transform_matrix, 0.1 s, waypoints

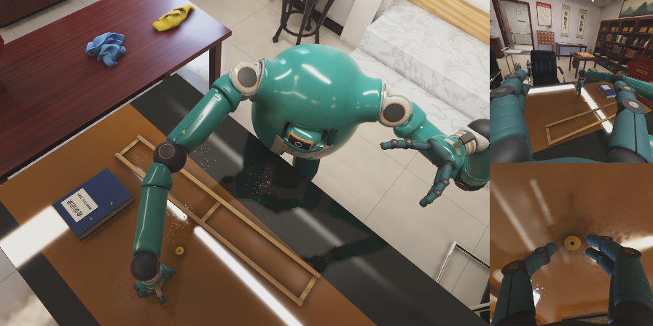R 633 -392 792, 0 0 -100, 65 -76 0, 44, tips 0 -31 145, 12 30 147, -12 30 147. L 390 172 1281, 58 -81 -7, -81 -58 6, 126, tips 0 75 145, 12 -74 147, -12 -74 147. Base. Camera 808 -193 1904, -51 1 -86, -14 99 9
right matrix: 0.761 0.649 -0.003 0.633 0.649 -0.761 0.000 -0.392 -0.002 -0.002 -1.000 0.792; gripper: 0.044; thumb: 0.000 -0.031 0.145; index: 0.012 0.030 0.147; middle: -0.012 0.030 0.147
left matrix: 0.086 -0.813 0.576 0.390 -0.022 -0.579 -0.815 0.172 0.996 0.058 -0.068 1.281; gripper: 0.126; thumb: 0.000 0.075 0.145; index: 0.012 -0.074 0.147; middle: -0.012 -0.074 0.147
base: 0.000 0.000 0.000

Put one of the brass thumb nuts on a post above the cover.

right matrix: 0.762 0.648 -0.001 0.633 0.648 -0.762 0.000 -0.391 -0.001 0.000 -1.000 0.777; thumb: 0.000 -0.032 0.146
left matrix: 0.088 -0.817 0.570 0.389 -0.024 -0.574 -0.819 0.172 0.996 0.059 -0.070 1.282
